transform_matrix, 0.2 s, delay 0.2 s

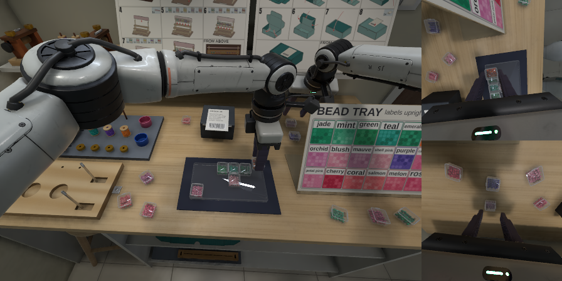R 692 -307 68, 37 -6 -93, 15 99 0, 51. L 467 -134 68, -1 -8 -100, -100 3 0, 38. Base. Camera 150 -1 481, 69 1 -72, 1 -100 0
right matrix: -0.918 0.154 0.366 0.692 0.141 0.988 -0.060 -0.307 -0.371 -0.003 -0.929 0.068; gripper: 0.051
left matrix: -0.034 -0.999 -0.006 0.467 -0.996 0.034 -0.078 -0.134 0.078 0.003 -0.997 0.068; gripper: 0.038
base: 0.000 0.000 0.000

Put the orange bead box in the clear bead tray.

right matrix: -0.918 0.102 0.384 0.693 0.093 0.995 -0.040 -0.314 -0.387 -0.001 -0.922 0.066
left matrix: -0.033 -0.999 -0.003 0.466 -0.996 0.033 -0.085 -0.140 0.085 0.000 -0.996 0.062; gripper: 0.032
